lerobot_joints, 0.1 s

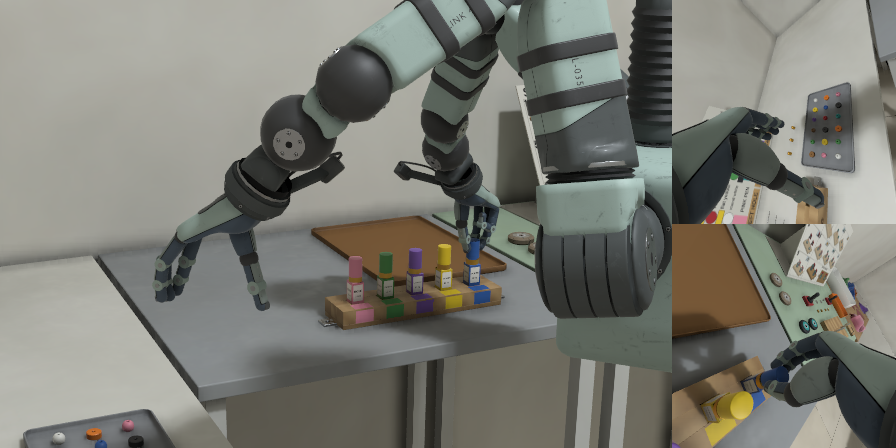R joints 137 -3 -26 118 19 -23 86, 371 -448 898, 1 0 -100, -36 -93 -1, 13, tips 12 27 104, 20 51 105, 5 53 105, -9 36 47. L joints 170 -13 -36 129 -34 -11 -11, 433 289 1053, 0 0 -100, -100 0 0, 81, tips 13 10 103, 18 -89 104, 3 -89 105, -11 -90 102. Torso joints 680. Base. Camera -79 1223 1444, 36 -89 -29, -92 -38 0
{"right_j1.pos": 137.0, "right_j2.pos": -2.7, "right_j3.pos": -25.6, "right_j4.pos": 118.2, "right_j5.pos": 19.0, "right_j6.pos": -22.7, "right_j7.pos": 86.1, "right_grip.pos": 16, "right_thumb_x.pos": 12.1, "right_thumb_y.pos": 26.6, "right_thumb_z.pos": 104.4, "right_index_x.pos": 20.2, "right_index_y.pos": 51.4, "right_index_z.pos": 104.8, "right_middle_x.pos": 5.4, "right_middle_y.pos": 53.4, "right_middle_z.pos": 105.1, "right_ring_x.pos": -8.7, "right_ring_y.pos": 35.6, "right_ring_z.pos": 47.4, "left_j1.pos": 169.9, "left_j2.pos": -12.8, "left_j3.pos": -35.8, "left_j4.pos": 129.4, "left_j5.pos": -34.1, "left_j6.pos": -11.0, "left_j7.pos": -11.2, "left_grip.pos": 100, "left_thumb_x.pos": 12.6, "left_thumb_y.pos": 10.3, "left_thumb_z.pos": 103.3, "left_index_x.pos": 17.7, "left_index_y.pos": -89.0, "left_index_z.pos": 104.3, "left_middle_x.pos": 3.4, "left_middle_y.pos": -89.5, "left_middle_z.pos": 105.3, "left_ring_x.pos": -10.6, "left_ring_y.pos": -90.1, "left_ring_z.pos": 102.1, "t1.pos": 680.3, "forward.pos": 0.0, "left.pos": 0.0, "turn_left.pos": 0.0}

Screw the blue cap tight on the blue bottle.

{"right_j1.pos": 133.6, "right_j2.pos": 2.6, "right_j3.pos": -23.8, "right_j4.pos": 106.5, "right_j5.pos": 23.7, "right_j6.pos": -44.1, "right_j7.pos": 103.2, "right_grip.pos": 0, "right_thumb_x.pos": 13.8, "right_thumb_y.pos": 42.9, "right_thumb_z.pos": 99.2, "right_index_x.pos": 18.7, "right_index_y.pos": 45.4, "right_index_z.pos": 102.6, "right_middle_x.pos": 4.9, "right_middle_y.pos": 44.6, "right_middle_z.pos": 101.4, "right_ring_x.pos": -8.7, "right_ring_y.pos": 35.6, "right_ring_z.pos": 47.3, "left_j1.pos": 169.9, "left_j2.pos": -12.8, "left_j3.pos": -35.8, "left_j4.pos": 129.4, "left_j5.pos": -34.1, "left_j6.pos": -11.0, "left_j7.pos": -11.2, "left_grip.pos": 100, "left_thumb_x.pos": 12.6, "left_thumb_y.pos": 10.3, "left_thumb_z.pos": 103.3, "left_index_x.pos": 17.7, "left_index_y.pos": -89.0, "left_index_z.pos": 104.3, "left_middle_x.pos": 3.4, "left_middle_y.pos": -89.5, "left_middle_z.pos": 105.3, "left_ring_x.pos": -10.6, "left_ring_y.pos": -90.1, "left_ring_z.pos": 102.1, "t1.pos": 680.3, "forward.pos": 0.0, "left.pos": 0.0, "turn_left.pos": 0.0}
